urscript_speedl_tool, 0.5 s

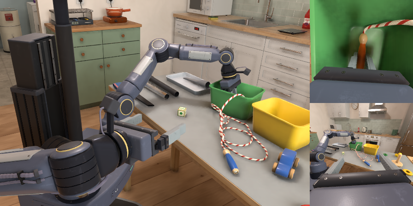R 13 296 525, 60 7 80, 80 -14 -59, 110. L 389 529 1173, 27 96 -11, -66 10 -74, 23. Base. Camera 573, 1 42 91, 100 -2 0

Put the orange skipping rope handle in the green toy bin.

speedl(in_tool([0.000, 0.000, 0.000, 0.00, 0.00, 0.00]), a=5) # right
rq_move(0) # right
speedl(in_tool([-0.009, 0.004, 0.036, 0.02, 0.01, -0.01]), a=5) # left
rq_move(210) # left
set_base([0.000, 0.000, 0.000])
